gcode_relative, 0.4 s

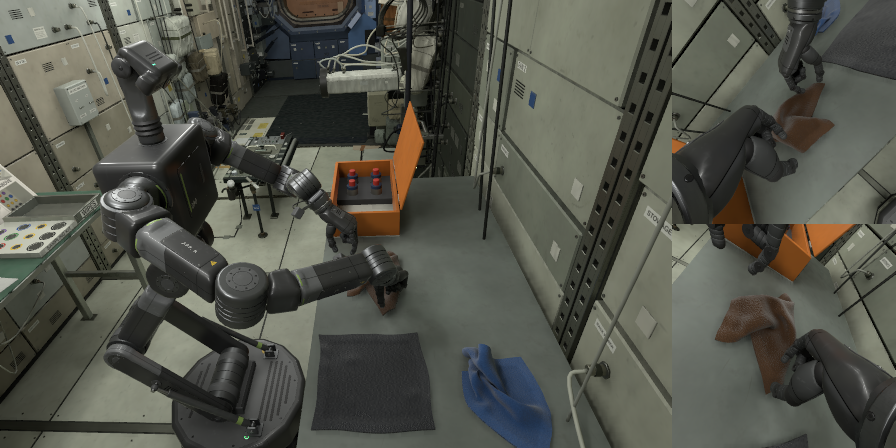R 570 -133 40, 0 0 -100, 36 93 -1, 21, tips 15 22 124, 15 72 125, 6 43 74, -10 40 66, -22 39 60. L 458 0 102, 0 1 -100, -96 28 0, 21, tips 15 -21 124, 15 -72 126, 6 -43 74, -10 -40 66, -22 -39 59. Base. Camera 531 -920 797, -8 83 -55, 100 5 -7

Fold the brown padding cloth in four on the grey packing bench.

T1 G91 G1 X-0.6 Y-0.2 Z-7.7 A0.5 B-0.4 C0.0 S21.0
T2 G91 G1 X0.0 Y0.0 Z0.0 A0.0 B0.0 C0.0 S20.7
